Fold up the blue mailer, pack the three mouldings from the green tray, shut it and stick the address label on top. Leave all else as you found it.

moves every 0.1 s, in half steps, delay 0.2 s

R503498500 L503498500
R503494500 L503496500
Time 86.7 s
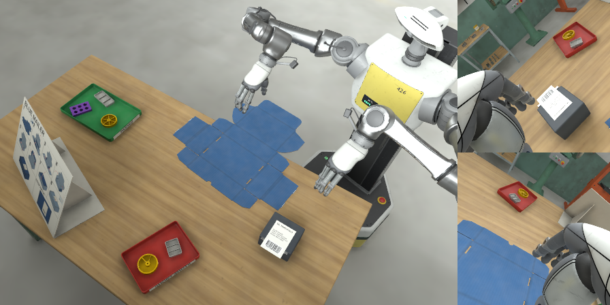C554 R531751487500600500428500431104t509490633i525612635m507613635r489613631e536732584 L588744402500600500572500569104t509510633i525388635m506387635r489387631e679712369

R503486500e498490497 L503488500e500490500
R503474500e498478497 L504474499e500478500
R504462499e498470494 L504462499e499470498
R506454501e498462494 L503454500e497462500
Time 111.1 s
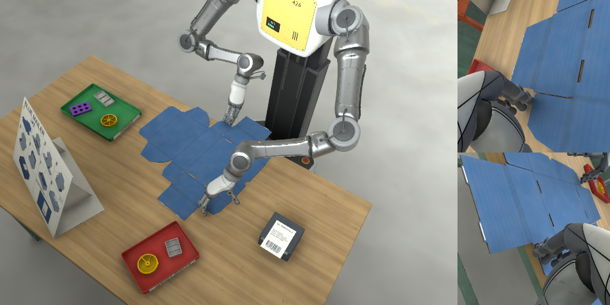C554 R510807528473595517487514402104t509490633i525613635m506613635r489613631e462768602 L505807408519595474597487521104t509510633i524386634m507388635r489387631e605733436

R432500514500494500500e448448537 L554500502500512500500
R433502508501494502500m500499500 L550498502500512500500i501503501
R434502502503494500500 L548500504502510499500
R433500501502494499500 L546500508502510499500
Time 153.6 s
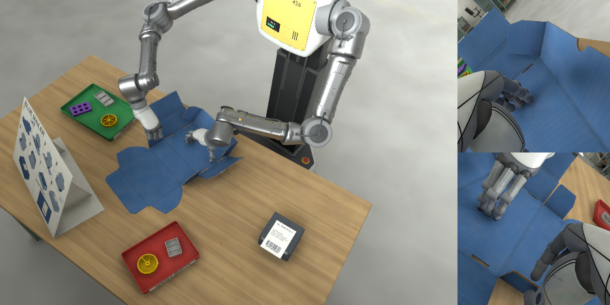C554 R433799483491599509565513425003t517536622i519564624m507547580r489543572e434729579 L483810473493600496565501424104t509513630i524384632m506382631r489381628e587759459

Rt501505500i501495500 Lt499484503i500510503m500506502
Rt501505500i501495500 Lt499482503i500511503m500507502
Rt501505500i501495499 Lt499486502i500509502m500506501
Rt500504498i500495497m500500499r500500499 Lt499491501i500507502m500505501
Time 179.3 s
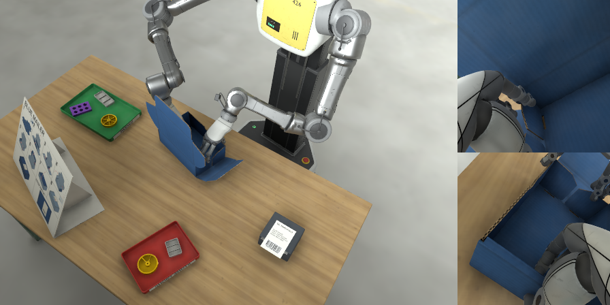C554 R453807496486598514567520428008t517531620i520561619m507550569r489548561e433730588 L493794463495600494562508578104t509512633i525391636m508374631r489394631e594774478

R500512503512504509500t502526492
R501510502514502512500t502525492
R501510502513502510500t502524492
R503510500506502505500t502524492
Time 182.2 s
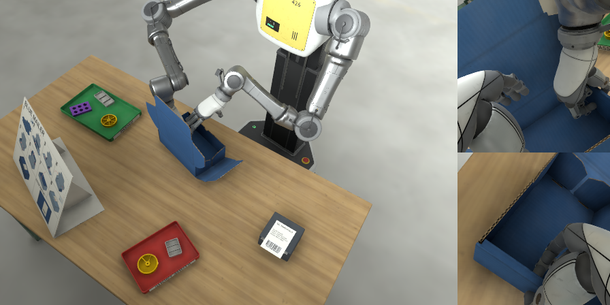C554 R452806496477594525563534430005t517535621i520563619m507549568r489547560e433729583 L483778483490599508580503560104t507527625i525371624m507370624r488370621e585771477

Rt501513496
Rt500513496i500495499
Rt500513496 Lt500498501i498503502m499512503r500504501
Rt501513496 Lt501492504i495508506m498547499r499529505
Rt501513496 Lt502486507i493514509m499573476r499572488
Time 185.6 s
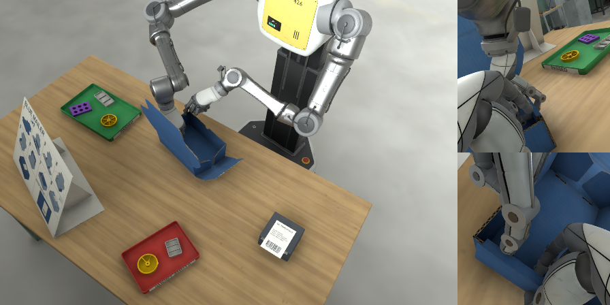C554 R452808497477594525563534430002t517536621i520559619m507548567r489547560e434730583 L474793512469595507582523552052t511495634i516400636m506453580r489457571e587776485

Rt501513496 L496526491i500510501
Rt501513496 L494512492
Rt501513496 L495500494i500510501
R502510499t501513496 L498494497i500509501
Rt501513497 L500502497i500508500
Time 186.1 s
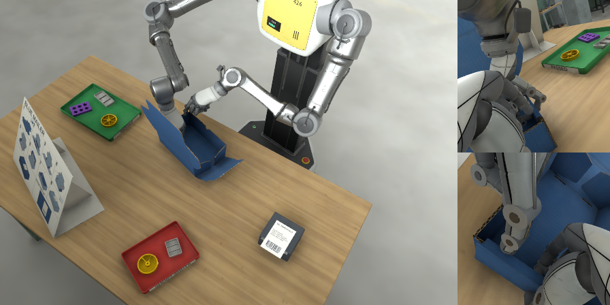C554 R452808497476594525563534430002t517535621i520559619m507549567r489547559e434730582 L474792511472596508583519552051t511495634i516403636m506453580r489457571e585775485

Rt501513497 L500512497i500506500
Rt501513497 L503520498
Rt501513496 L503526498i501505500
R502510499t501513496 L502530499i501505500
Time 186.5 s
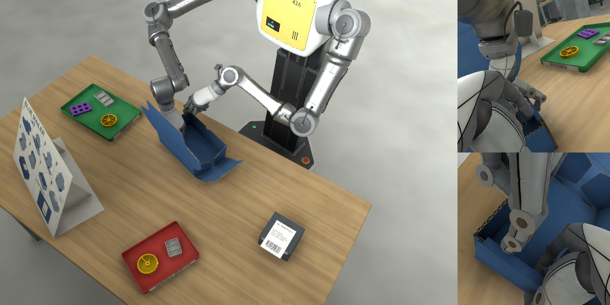C554 R452808497476594525563535430002t517535621i520559619m507549567r489547559e434729582 L473792511475596509583517552050t511495634i516405636m506453580r489457571e584775485

Rt501513496 L502534499
Rt501513497 L500540497e500500497
Rt501513497 L500544497i500505501e498498497
Rt501513496 L500548497
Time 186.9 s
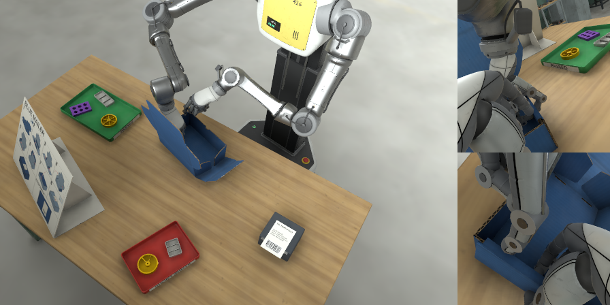C554 R452808497476594525563535430002t517535621i520559619m507549568r489547560e434729582 L474793511473596508583519552051t511495634i516403635m506453580r489457571e585775485

Rt501513496 L500550497
Rt501513496 L498550497
Rt501513496 Li500507502
R496502498500500500500t501513496 L496502498500500500500i500508502
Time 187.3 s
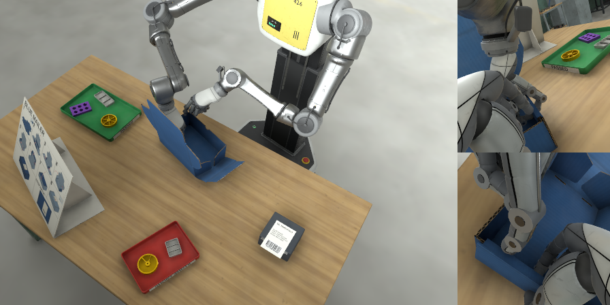C554 R452808497477594525563534430002t517535621i520559619m507549568r489547560e434730582 L474794511470595507582522552051t511495634i517402634m506453580r489457571e587776485

Rt501513496
Rt501512496 Li500507501
Rt501512497i500498499 Li500500501
Rt501511497 Li500499500
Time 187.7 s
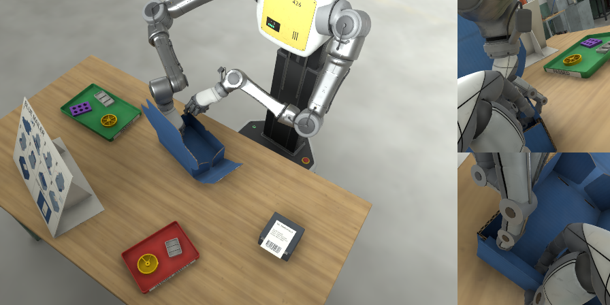C554 R451808496476594526563535431002t517536621i520560619m507549568r489547560e434729582 L473793511467594506581526552048t511495634i516408636m506453580r489457571e588777486

Rt500511497i500497499 Li500498500
Rt500511497 L502512499t500494500i500504499m500500499r500500499
Rt500511497 L503518498t500487500i501511500m500500496r500500497
R503504500t500511497 L503522498t500501500i500497500m500500501r499500500
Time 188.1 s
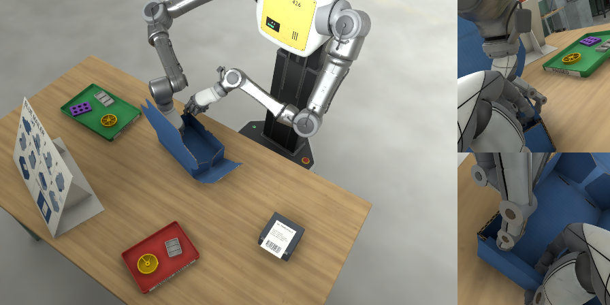C554 R451808496476594526563535431002t517536621i520560620m507549568r489547561e434729582 L473793511468594507582524552049t511495634i516406636m506453580r489457571e587776486

Rt500511497 L503528498i500496500r500500501
R504504499t500511497 L503530498m500500503
Rt500511497 L502530493i500497499
Rt500510497i500498499
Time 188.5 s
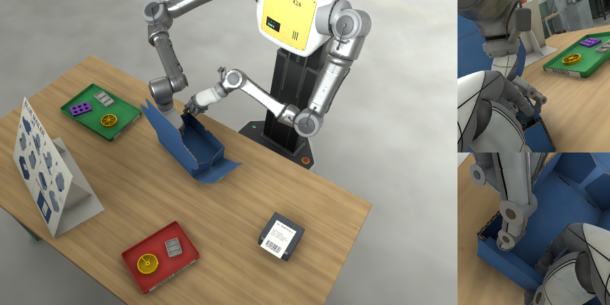C554 R451808496476594526563535431002t517537622i520560620m507549568r489547561e434729582 L474794512466594506581526552049t511493634i517404636m506453580r489457571e589777486

R504504499t500510497 L498526494504500489500i499500500
Rt500509497i500499499 Li499503501
Rt500509497 Li499507502
Rt500509497 Li499509502
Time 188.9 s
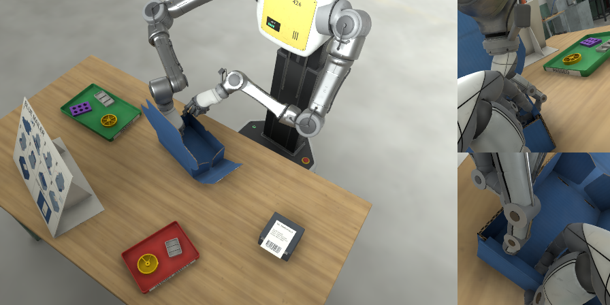C554 R451808496476594526563535431002t517536622i520560620m507549568r489547560e434729582 L474795511466594506581526552054t511495634i516396634m506453581r489456571e590777486

Rt500511497i500498499 Li499511502
Rt500511497 L500520497i500513502
Rt500511497i500497499 Li500514502
Rt500509497i500498499 Li500515502
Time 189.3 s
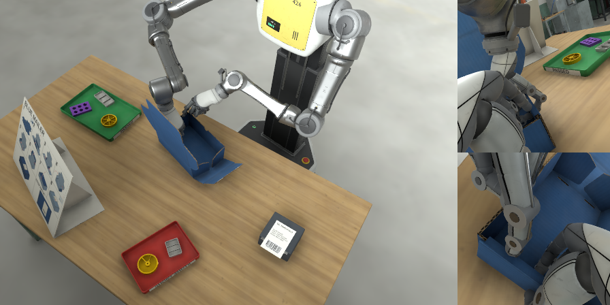C554 R451808496476594526563535431002t517536621i520560619m507549568r489547560e434729582 L474795511466594506581527552055t511495634i516395634m506453581r489456571e590777486

Rt500504499i500499500 L502524499i500516502
Rt500499500i500501500 L502530499i500518502
Li501519502
Ri500502500 Li501521502
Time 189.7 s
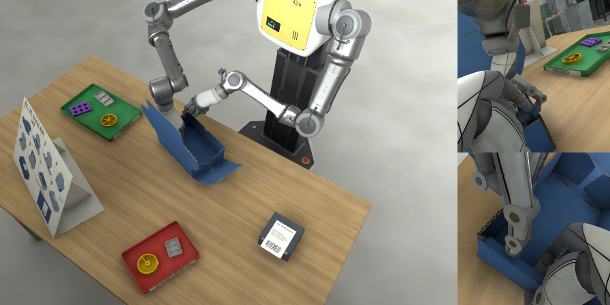C554 R451808496476594526563535431003t517535621i520560619m507549568r489547560e434729582 L473795511465594506581527552054t511495634i516396635m506453581r489456571e590777487

Rt500500499i500502500 Li501522502
Rt500499500i500503500 Li501523501
Rt500499500m500501501r500500501 Li501524501
Rt500499500 Li501525501
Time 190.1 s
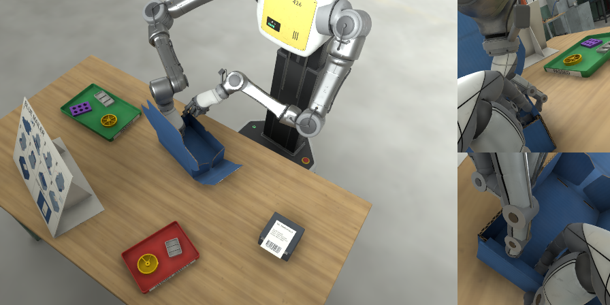C554 R451808496476594526563535431006t517533621i520562619m507549567r489547560e434729582 L474795511464593505581528552054t511495634i516397635m506453581r489456571e590777487

Rr500501501 Li501526501
Li502527500
Rt499498500i498505504m499498512r500497511 Li502528500
Rt500499501i499502505 Li502529500
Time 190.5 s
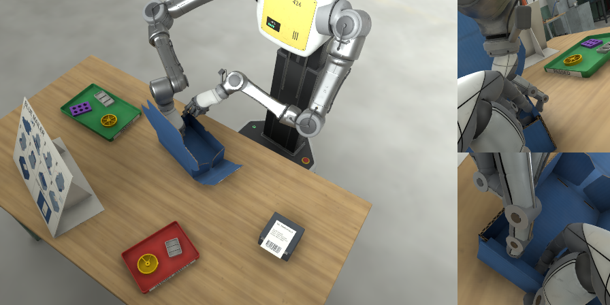C554 R451808496477594525563535430009t517532621i520564619m507549568r489548561e434730582 L473795511464593505581528552054t511495634i516397635m506453581r489456571e590777487

Rt500499501i499500504r500497509 Li502530499
Rt500499501i500496501m500500503 Li502531499
Ri501494500 Li502532499
Ri501494500 L504530502i502532499
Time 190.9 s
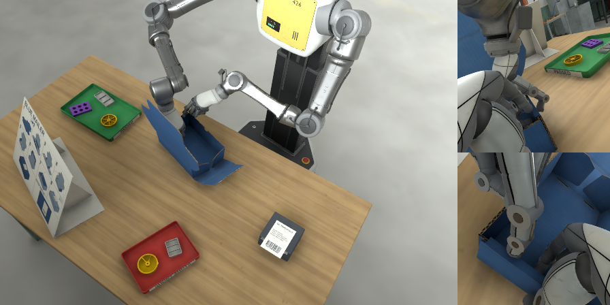C554 R451808496477594525563534430010t516530622i519566624m506547580r489544572e434730582 L473795510464593505581528552053t511495634i516398635m506453581r489456571e590777487

Ri501494500 Li502533499
Ri500494499 Li502533498
Rt500502499i500498498 Li502534498
Rt501507498i501494496m500500498r500500498 Li502535498
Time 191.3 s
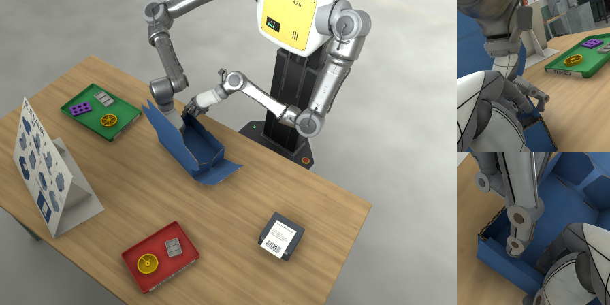C554 R452808496477594525563534430007t516529623i519559625m507547580r489544572e434730583 L473795510464593505581528552053t511495634i516399635m506453581r489456571e590777487

Rt501512497i502491495m500500496r500500497 Li502535498
Rt501512497i502490495r500500497
Rt500509498i502489495m500500497r500500497
Rt500508498i502488494m500500497r500500497
Rt500508498m500500497r500500497
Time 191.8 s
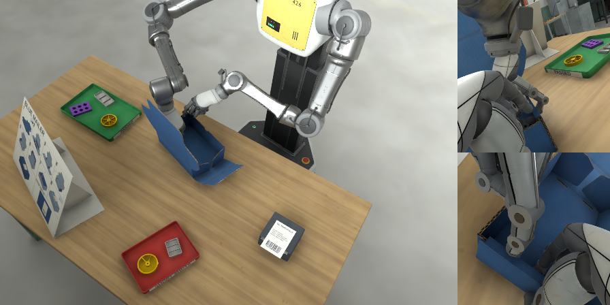C554 R451808496477594525563534430002t517534621i520559623m507547576r489544569e434730583 L473795510464593505581528552053t511495634i516400635m506453581r489456571e590777487

Rt500508498m500500497r500500497 L506518501508502481500
R501502502t500509498m500500497r500501497 L504504499511504474500e469482479
Rt500509498m500500497 L503494500512504473500
R501504502t500509498m500500497r500501497 L506488505511504474500i502530497
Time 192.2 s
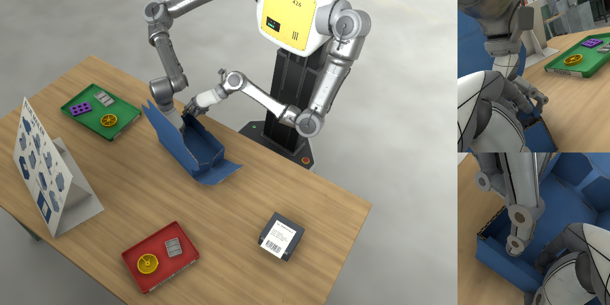C554 R452808496477594524563533430002t517534622i521558624m507547573r489544566e434730583 L473794510467594507582525552051t511495634i516402635m506453581r489456571e587776485

Rt500509498m500501497r500501497 L530490520i502522497
Rt500509497 L552490536i500498501e516506505
Rt500509497m500501498r500501497 L554510532i499485502
L538532514i498477502
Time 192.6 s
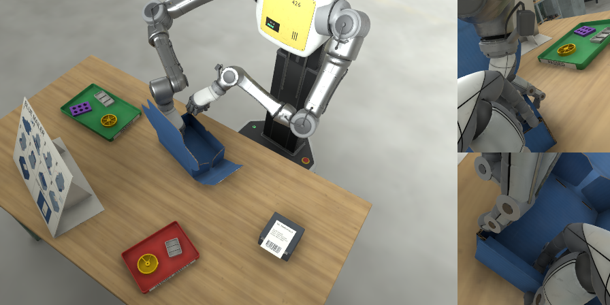C554 R451808496477594524563533430003t517534622i521558623m507548569r489546563e434730583 L477791513479597512585512551037t511495634i518431633m506453581r489456571e586775484

L516534498i499480500
L496522488
L487510482i500494500
L485502484
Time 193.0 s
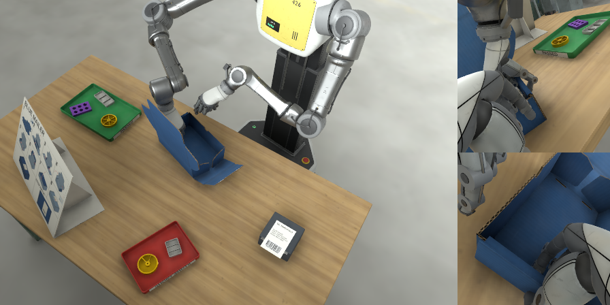C554 R452808496477594524563533430003t517534621i521558623m507548568r489547560e434730583 L483797515480597512585511551049t511495634i516407636m506453581r489456571e591777485

L490500490
Li499495499
Li499494499
Li499493499
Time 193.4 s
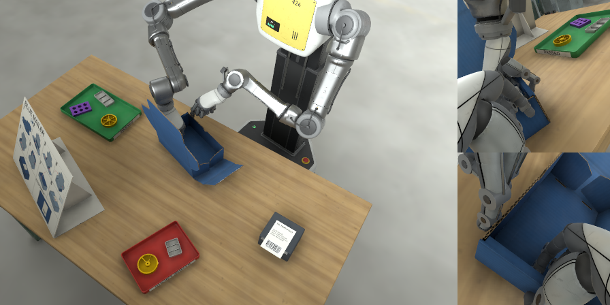C554 R451808496477594524563533430003t517534621i521558624m507548568r489547560e434730583 L480797513480597512585512551049t511495634i517408636m506453581r489456571e590776484

Li499492499
Li499491499
L503500498i499490499
L516490505
L531474511i499496499
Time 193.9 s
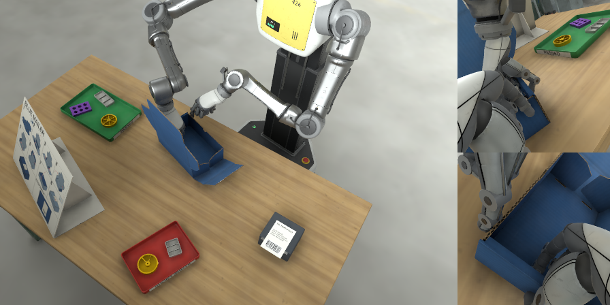C554 R451808496477594524563533430003t517534621i521558623m507548568r489547560e434730583 L481797513480597512586512550050t511495634i517405636m506453581r489456571e590776484

L536454505495506496500t501497499i500507497e501490479
L532438493488516497500t501493496i500513494e490476454
L521446479476528495500t502491493i500513491
L508466464467540493500t502490490i500511491
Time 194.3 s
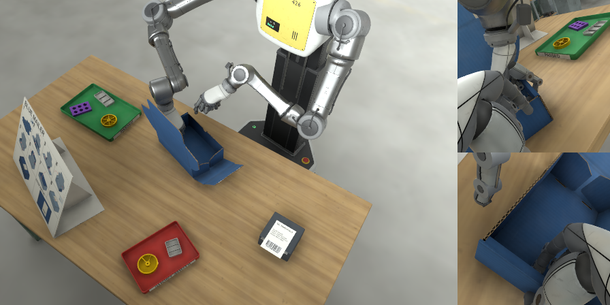C554 R451808496477594524563533430003t517534621i521558623m507548568r489547560e434730583 L487788513481598509588513545045t512492633i516408633m506453581r489456571e591774480

L494478442466544491500t502490491i501510494
L488480421467544493500t502490494i500504497
L487486410468540494500t501493498i500503499e504418406
L486492405469538496500t499500503i500501500
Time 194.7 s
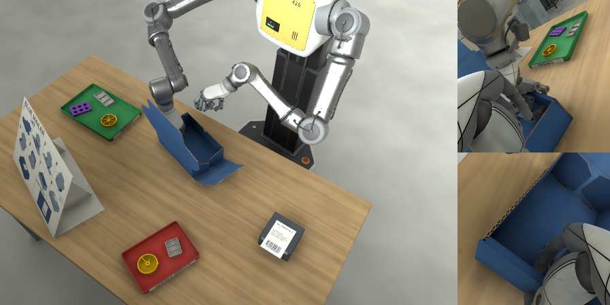C554 R451808496477594524563533430003t517534621i521558623m507548568r489547560e434730583 L486783500486598488598515512026t515479622i517421624m506453581r489456571e588761462

L487498404471538495500t499503504i501505499m500500498r500500499
L492506403470538493500t499505500i500502500m500500499r499500500
L500516404468538494500t500500497r500500501
L510524407466540495500t501498497m500500501r500500501
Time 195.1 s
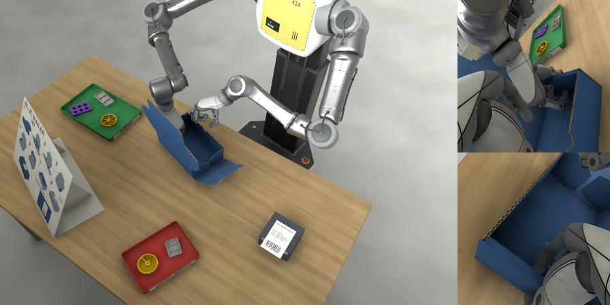C554 R451808496477594524563533430003t517534621i521558623m507548568r489547560e434730583 L483783479485594469598509480025t514480625i517424623m506453579r489456571e591744445

L520534414466542495500t501497499
L528544421465544494500t500499500i500501500
L537552429464544492500t500495499i501505499m500500499r500500498
L544554442467542493500t500499500i500501500m501500500r500500499e531462479
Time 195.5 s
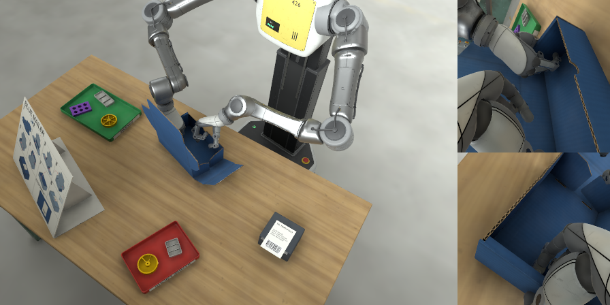C554 R451808496477594524563533430003t517534621i521558623m507548568r489547560e434730583 L486790459476584452586496449024t515478622i517423623m506453580r489456572e599732437

L533538465479528496500t500498500i500501500e519476488
Li499497501m500500501r500500501
Lt500499500
hold
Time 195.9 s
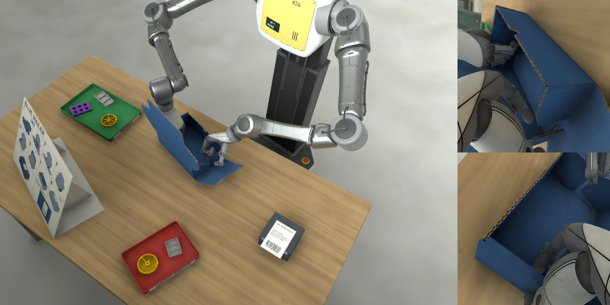C554 R451808496477594524563533430003t517534621i521558623m507548568r489547560e434730583 L492797450467576444573483434021t515476622i517425623m507453580r489457571e604727434

L500500500t500499500i500501500
L490500493509500488500t500498500i500503499m500500499
L479502486519500478500t500499500i500501500m500500499
Rt503510498 L474514482518498481500t501496500i501504500m500499500
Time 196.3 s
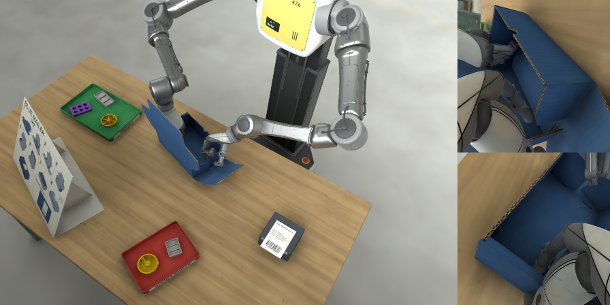C554 R452808496477594524563533430003t517534621i521558623m507548568r489547560e434730583 L491798449470579446573483434020t516475622i517424624m507453580r489456571e601724433

L477528483513498488500t500498500i500502500m500500501
Rt503510498 L487522490t500493499i501507498m500500498r500500498
Rt503510497 Lt500498500i500502500m500501500r500501500
Rt503510497 Lt500497499i500503499r500500499
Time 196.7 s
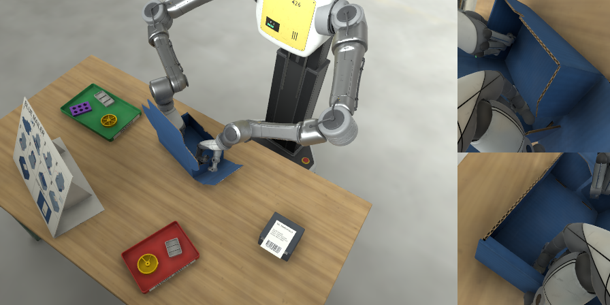C554 R452808496477594524563533430003t517534621i521558623m507548568r489547560e434730583 L486803446479586454572482433015t516472622i518428623m507453580r489456571e591717432

Rt503510497 L503498500t500493498i501507498m500500498r500499498
Rt503510498 Lt501489497i502511496m500500496r500500497
Rt503510498 Lt501488497i502512496r500500497
Rt503510497i500490494 Lt500490498i501509497m500500497r500500497
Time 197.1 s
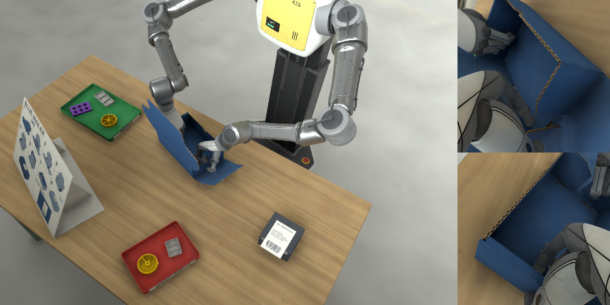C554 R452808496477594524563533430003t517534621i521558623m507548568r489547560e434730583 L487803446479586454572482433004t517464620i519435621m507454577r489456569e591717432

Rt503510497 Lt500492499i501507499m500500497r500500497
Rt503510497 Lt500493499i501507499m500500497r500500497
Rt503509498 Lt500492498i501508498m500500497r500499497
Rt504509498i502490495 L499504506497500502500t500491497i501509497m500500497r500499497
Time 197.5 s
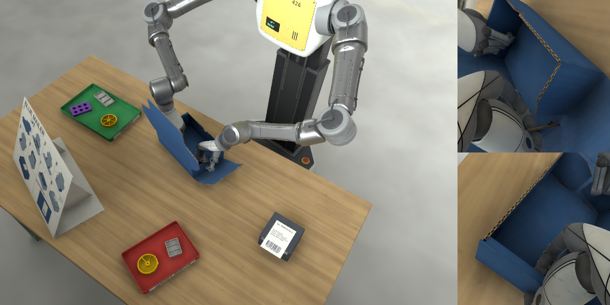C554 R452808496477594524563533430003t517534621i520558623m507548568r489547560e434730583 L487803446479586454572482433000t518458620i520441621m507454573r489456565e591717432

Rt504509498 L497508510494500505500t501490497m500500497r500499497
Rt504510498 L500510513493500508500t501489496m500499498
Rt503509498 L503512510492500509500t501489496m500499498r500499498
Rt503509498 L503512508t501490497i502509496
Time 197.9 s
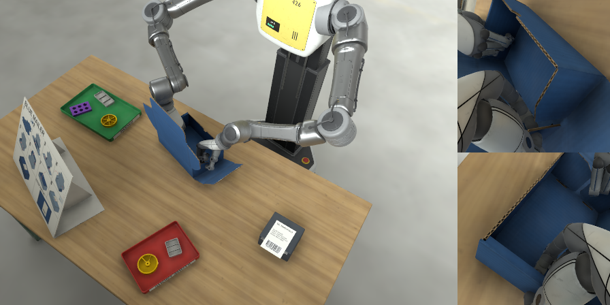C554 R452808496477594524563533430003t517534621i520558623m507548568r489547560e434730583 L486803448475584451572482433000t518458621i520442621m507453570r489455562e593722433

Rt503509498 L502508503t501490497m500499499r500498499
Rt503509498 Lt501490497m500499499
Rt503509498 Lt500490497
Rt503509498 Lt500491496
Rt503509498 Lt500491496i501510495
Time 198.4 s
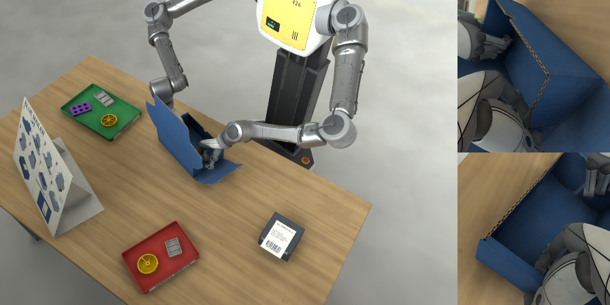C554 R452808496477594524563533430003t517534622i520558623m507548568r489547560e434730583 L486804448473582449572482433000t519457620i520442621m507452568r489453560e594725434

Rt504511497i502488494 Lt500492497i501509496
Rt504519493i503482488m500500501r500499501 Lt500493498i501508497
Rt504521492i503479486 Lt500494498i501506497
Ri502478485 L504504499t500498499i500502499
Lt500499500i500500499
R501504502501500502500t504521492i504480486m500500499r500500499 Lt500500499i500499500
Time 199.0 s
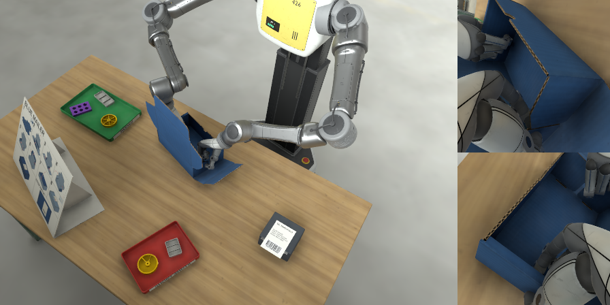C554 R452808496478594524563533430002t517534621i520557623m507548568r489547561e434730583 L486804448473582449572482433000t518458621i520442621m507452568r489453560e594725434

hold
L501498502t500500499
Lt500501500i500498500
R501504502501502502500 Lt499505500i499494500m500500501
Lt499504501i499495501m500501504r500502504
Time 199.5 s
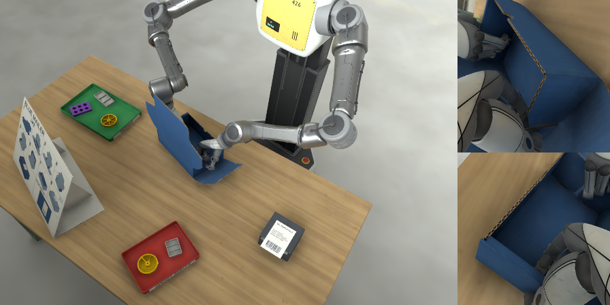C554 R452808496478595524564533430002t517534621i520557623m507548567r489547560e434730583 L486804448474582449572482433000t518459620i520440622m507452568r489453560e595725434

L503496500t499506501i499494501m500501505
L503492500i499496501m500501507r500501506
L511464504514502495500t499507501i499493501m500500507r500501506
L520432510529506488500t499504501i499497501m500500506r500501505
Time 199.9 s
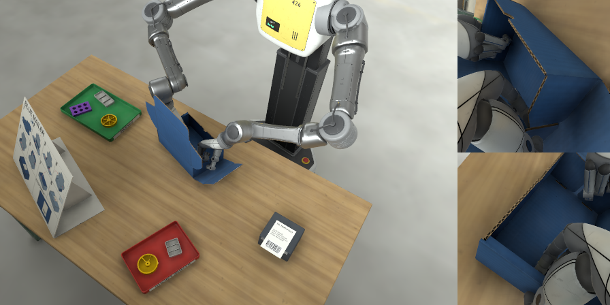C554 R452808496478595524564532430002t517534621i520557623m507548567r489547560e434730583 L487804448474582449572482433006t517465621i519434622m507453573r489455564e595725434

L528422504536508485500t499506501i499495501m500500502r500501504
L532428496536508485500t499507500i499494500m500500502e461320479
Re502502493 L534442479532506486500t498510500i499490500m500500502r500501502e454330495
Re502506493 L534460462524500489500t498511502i499489501e480398500
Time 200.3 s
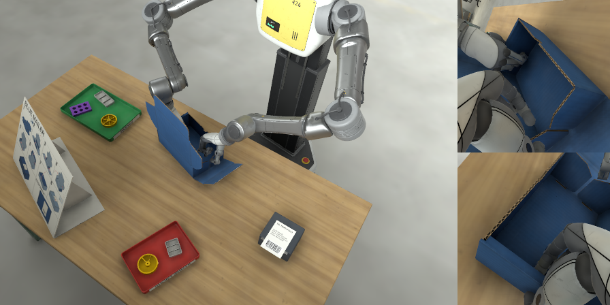C554 R452808496478595524564532430002t517534621i520557623m507548567r489547560e434729583 L492790450479594471567492426015t516472622i518427624m507453578r489456570e592696428

L531474461520500493500t498510505i499489505e520480497
L534478459521502494500t498507504
L544478446527502492500
L552478433528502491500
